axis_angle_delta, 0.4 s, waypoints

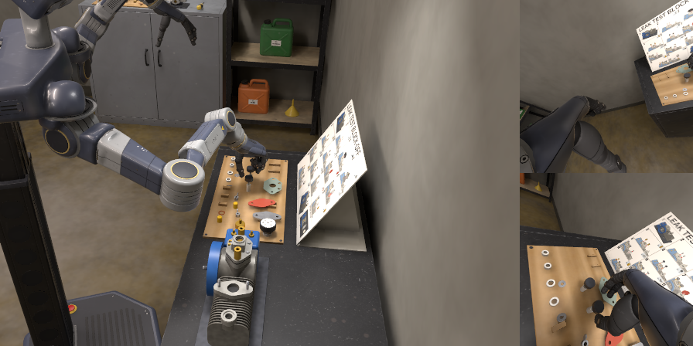R 561 -102 76, 0 0 -100, 96 29 0, 38, tips 15 20 125, 24 73 125, 6 73 126, -10 40 66, -22 40 59. L 422 299 359, 0 0 -100, -100 0 0, 96, tips 15 12 123, 21 -106 124, 4 -106 125, -13 -107 122, -28 -104 102. Base. Camera 155 -1294 887, 29 79 -55, 95 -32 4

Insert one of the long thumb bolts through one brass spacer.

right position: 0.0 -0.1 -2.2; gripper: 3.8; thumb: 0.0 0.0 0.0; ring: 0.0 0.0 0.0; little: 0.0 0.0 0.0
left position: 0.0 0.0 0.0; rotation: 0.39 -0.91 -0.12 0.1
base: 0.0 0.0 0.0
